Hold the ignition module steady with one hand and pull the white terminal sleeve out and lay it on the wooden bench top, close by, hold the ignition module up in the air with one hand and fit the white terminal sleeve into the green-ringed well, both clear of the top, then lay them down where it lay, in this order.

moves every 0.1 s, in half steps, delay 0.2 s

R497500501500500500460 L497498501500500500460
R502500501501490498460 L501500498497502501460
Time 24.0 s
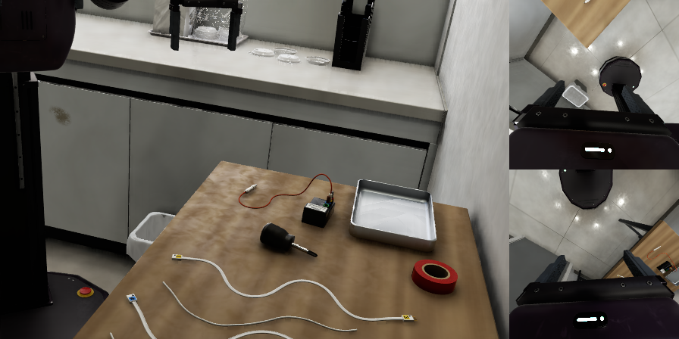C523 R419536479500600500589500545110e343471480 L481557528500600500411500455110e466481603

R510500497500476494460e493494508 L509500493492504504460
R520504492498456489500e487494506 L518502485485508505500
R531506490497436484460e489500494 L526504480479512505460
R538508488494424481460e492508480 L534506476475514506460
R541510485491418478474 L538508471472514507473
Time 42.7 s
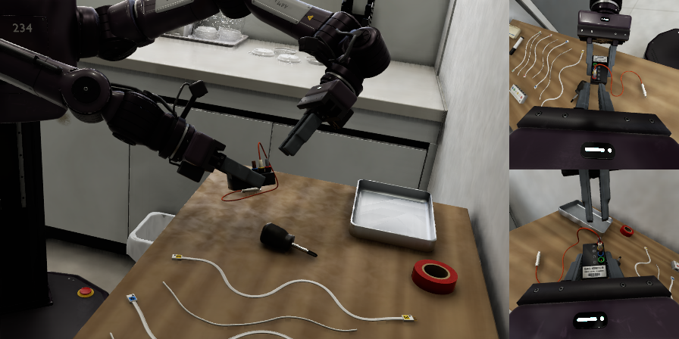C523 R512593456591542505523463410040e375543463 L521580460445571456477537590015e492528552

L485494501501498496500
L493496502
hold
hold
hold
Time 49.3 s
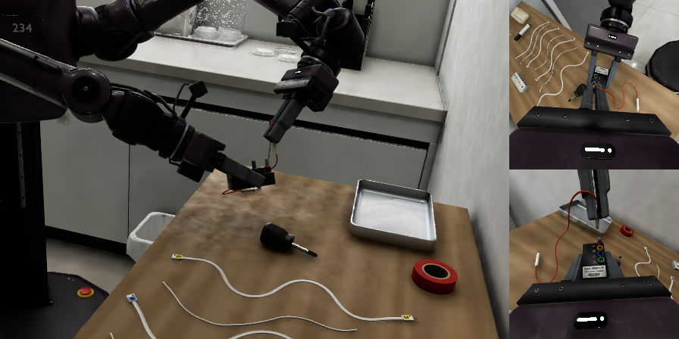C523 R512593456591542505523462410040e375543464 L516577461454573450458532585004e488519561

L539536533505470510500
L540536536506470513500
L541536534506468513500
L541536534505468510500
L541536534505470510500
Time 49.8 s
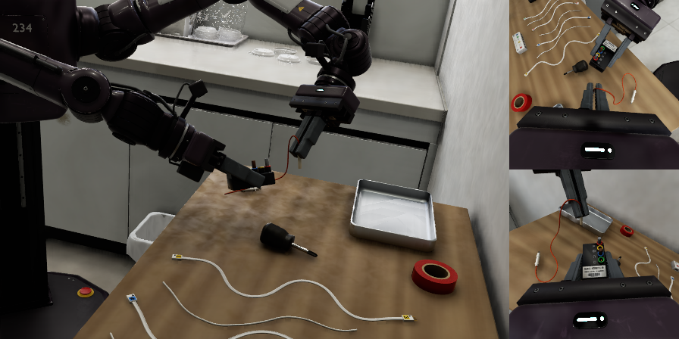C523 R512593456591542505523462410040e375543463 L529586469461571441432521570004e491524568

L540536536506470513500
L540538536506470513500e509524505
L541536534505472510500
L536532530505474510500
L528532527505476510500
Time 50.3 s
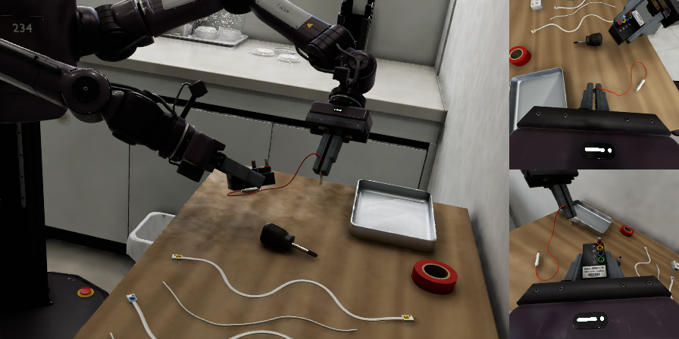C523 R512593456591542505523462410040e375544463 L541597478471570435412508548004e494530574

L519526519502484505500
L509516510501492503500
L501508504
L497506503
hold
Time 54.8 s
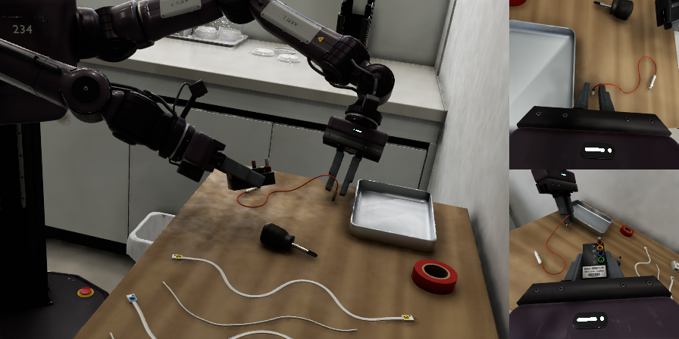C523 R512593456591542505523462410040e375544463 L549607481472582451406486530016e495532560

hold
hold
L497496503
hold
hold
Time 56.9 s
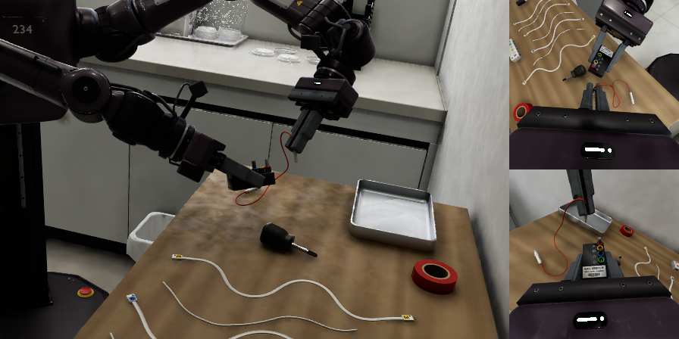C523 R512593456591542505523462410040e375544464 L524581465457575449444523580005e489521562

L440484478489528490500
L438496482491526490500
L440504485495522492500
L452510487498516493500
L469512491499512496500
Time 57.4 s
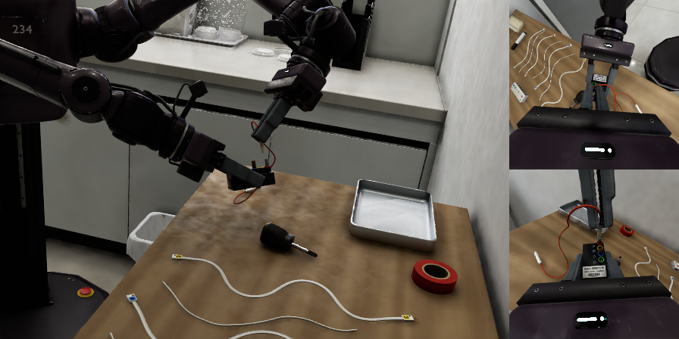C523 R512593456591542505523463410040e375544464 L510576459452574453468535588005e486517559

L485514495499506497500
L497514497
L501510498
L501506498
hold
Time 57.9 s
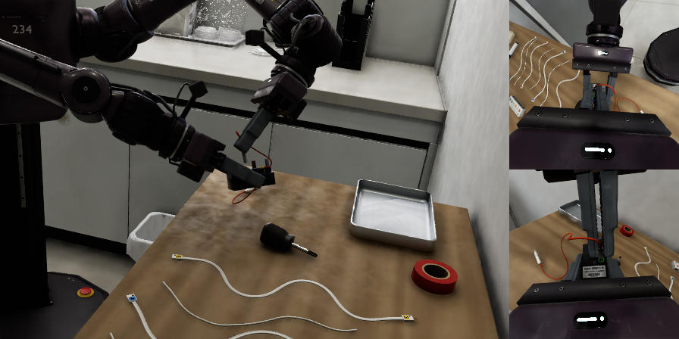C523 R512593456591542505523462410040e375544464 L503580456450575457477537590005e485516557

hold
hold
hold
hold
hold
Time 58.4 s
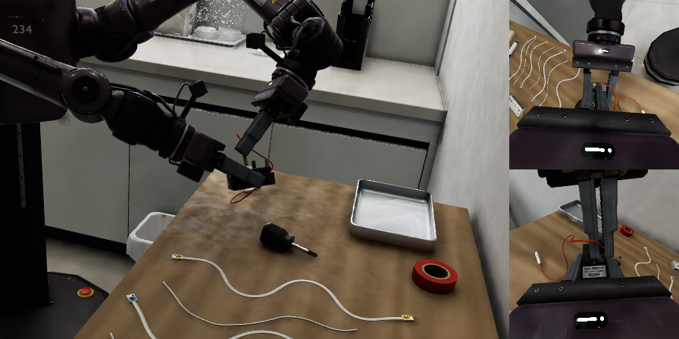C523 R512593456591542505523462410040e375544464 L504581456451575456477537590005e485517556

hold
hold
hold
hold
hold
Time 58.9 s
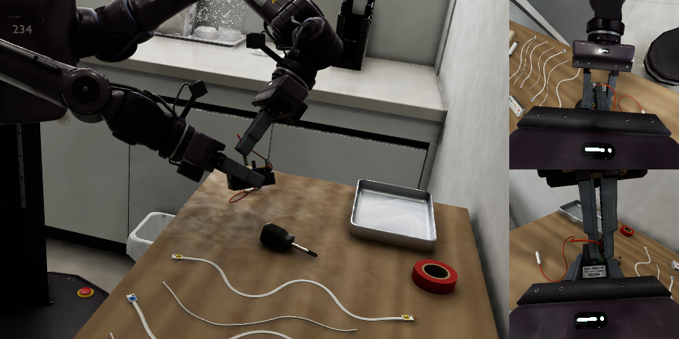C523 R512593456591542505523462410040e375544464 L504581456451575456477537590005e485517556

hold
hold
hold
hold
hold
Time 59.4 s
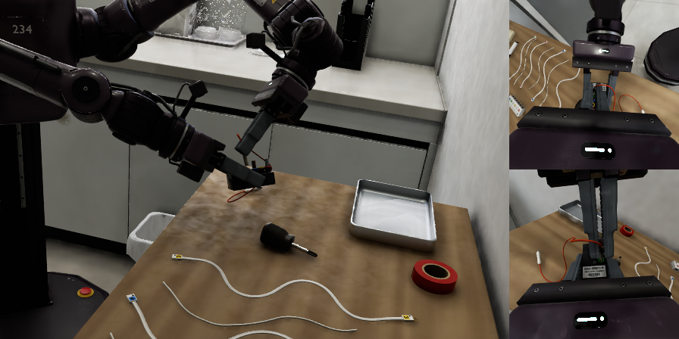C523 R512593456591542505523462410040e375544464 L504581456451575456477537590005e485517556

hold
hold
hold
hold
hold
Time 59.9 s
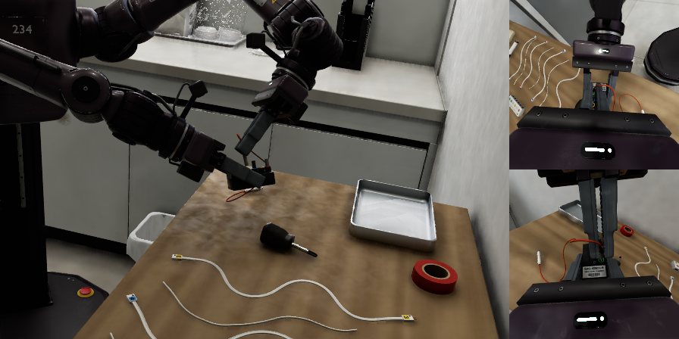C523 R512593456591542505523462410040e375544464 L504581456451575456477537590005e485517556

hold
hold
hold
hold
hold
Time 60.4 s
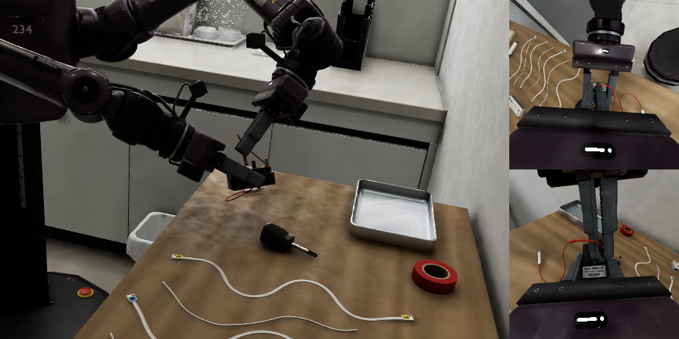C523 R512593456591542505523462410040e375544464 L504581456451575456477537590005e485517556

hold
hold
hold
hold
hold
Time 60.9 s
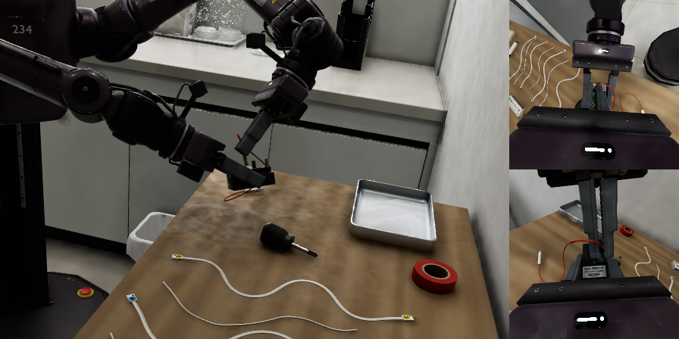C523 R512593456591542505523462410040e375544464 L504581456451575456477537590005e485517556

hold
hold
hold
L497498501499502504500
L499500502497504508500
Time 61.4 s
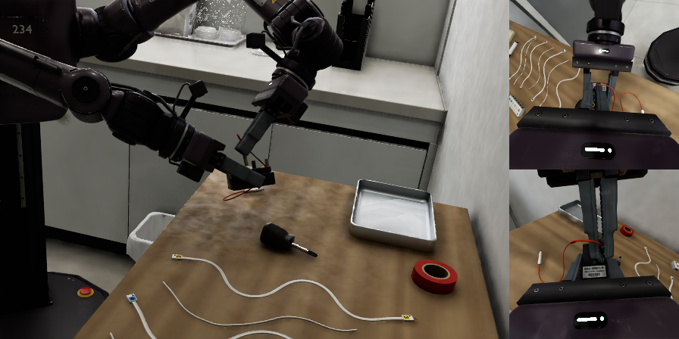C523 R512593456591542505523462410040e375544464 L504581456451575456477537590005e485517556

L502504501
L500508500
L499506497
L499506497
hold
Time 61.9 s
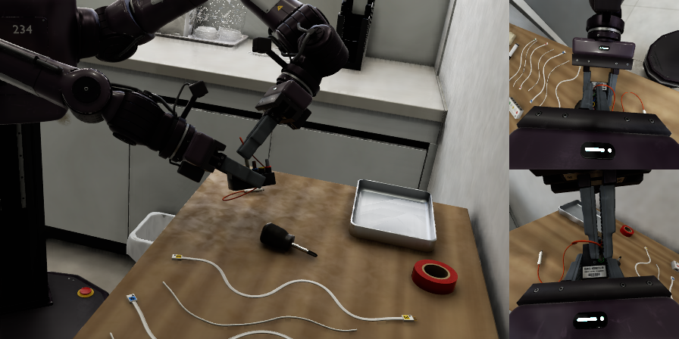C523 R512593456591542505523463410040e375544464 L504582455447573457478537590005e487520555

L497500501
hold
hold
hold
hold
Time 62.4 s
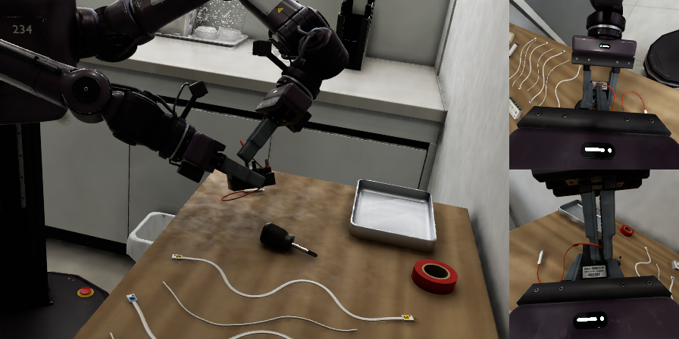C523 R512593456591542505523463410040e375544464 L505583455447573457478537590005e488520555

L498502499
R495494502 L499508497
R496492505 L501510498
L501510498
R495488507 L501510498
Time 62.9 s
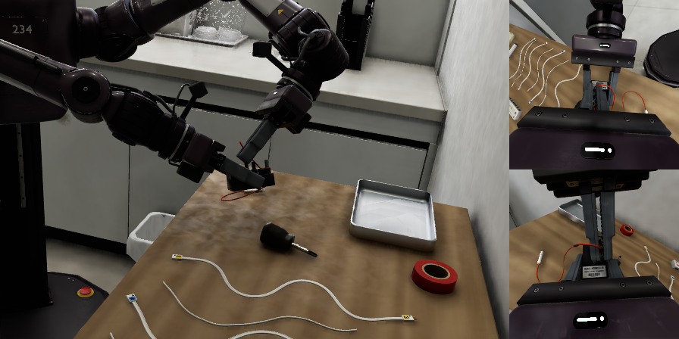C523 R512593456590543505523463410040e375544464 L505584455447573457478537590005e488521554

hold
hold
L500506500
hold
L500508500
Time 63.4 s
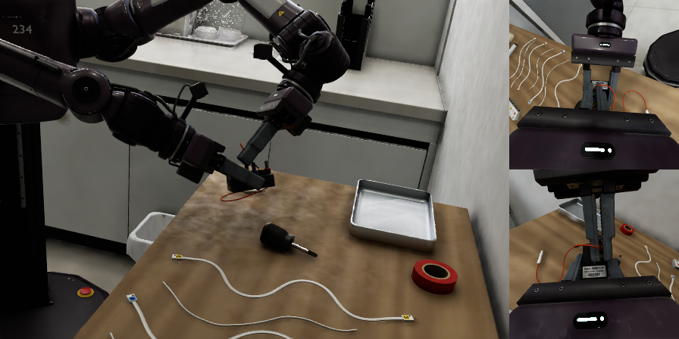C523 R512593456590543505523463410040e375544464 L505584454446573457478537590005e488521554

R495484507 L499510502
L501512503
R495480509 L502514501
R495478509 L503516499
R495474509 L503518499
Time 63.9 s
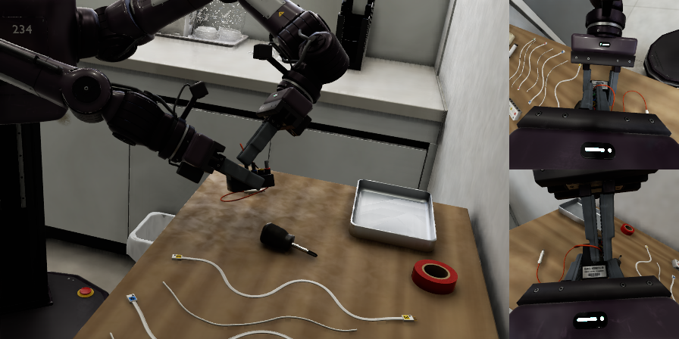C523 R512594456590543505523463410040e375544464 L505585455446572457478538590005e488521554

R494476506 L501516498
L503516499
L502514501
R497480508 L502510501
R498482506 L499504502
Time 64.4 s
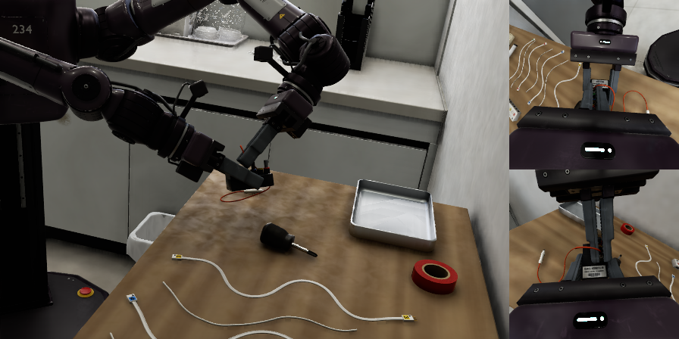C523 R512593456590544505523463410040e375543464 L505585454446572457478538590005e488522554

R497486503 L497500501
R497490503 L497498503
R497496501 L495496502
R498500499 L495494502
hold
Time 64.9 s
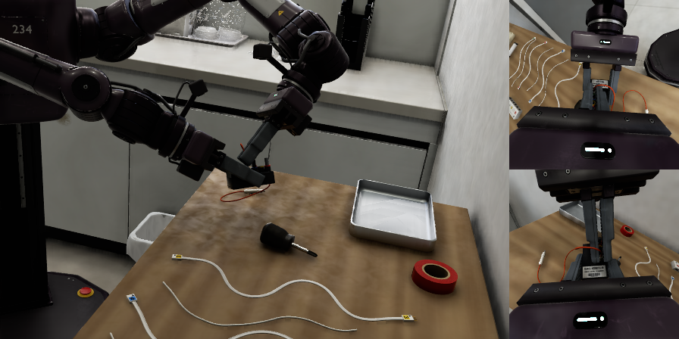C523 R512592456590542506523463410040e375543464 L505584455447573456478538590005e488521554

hold
L495494502499502502510
hold
hold
L492496504500500500500
L495498502
